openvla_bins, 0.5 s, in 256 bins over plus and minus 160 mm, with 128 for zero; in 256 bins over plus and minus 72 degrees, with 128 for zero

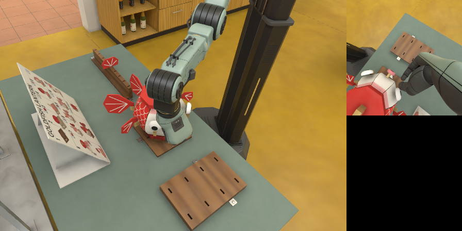R -8 29 797, -29 1 96, 51 85 14, 0, tips 20 43 148, 22 68 149, 8 53 87, -13 49 78. Base. Camera 1584, 6 -68 -73

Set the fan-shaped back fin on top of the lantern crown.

81 98 112 120 167 165 9 127 122 130 127 135 130 128 128 132 128 128 132 128 128 128
